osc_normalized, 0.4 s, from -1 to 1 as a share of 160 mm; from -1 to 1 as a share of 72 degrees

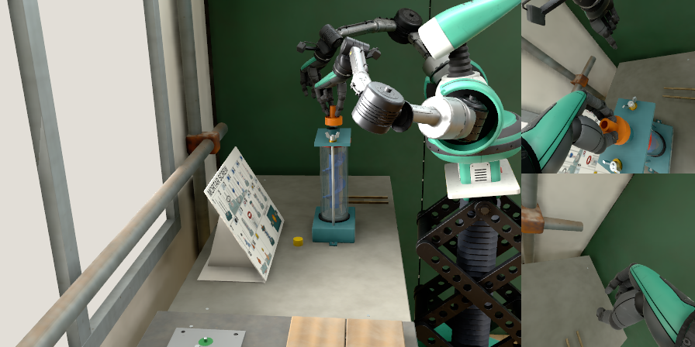R 519 -201 401, 1 0 -100, 68 -73 0, 16, tips 15 25 125, 15 69 125, 6 44 74, -10 40 66, -21 39 59. L 406 37 392, 0 -1 -100, -77 64 0, 13, tips 15 -31 124, 24 -57 126, 6 -60 125, -10 -43 56, -22 -42 51. Base. Camera 166 1783 795, 25 -91 -32, -97 -25 -5

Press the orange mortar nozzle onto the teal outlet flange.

[0.000, 0.000, 0.000, 0.000, 0.000, 0.000, 0.67, 0.000, 0.000, 0.000, 0.000, 0.000, 0.000, 0.000, 0.000, 0.000, 0.000, 0.000, 0.000, 0.000, 0.000, 0.000, 0.000, -0.001, -0.022, 0.000, 0.000, 0.000, 1.00, 0.000, 0.000, 0.000, 0.000, 0.000, 0.000, 0.000, 0.000, 0.000, 0.000, 0.000, 0.000, 0.000, 0.000, 0.000, 0.000, 0.000, 0.000]
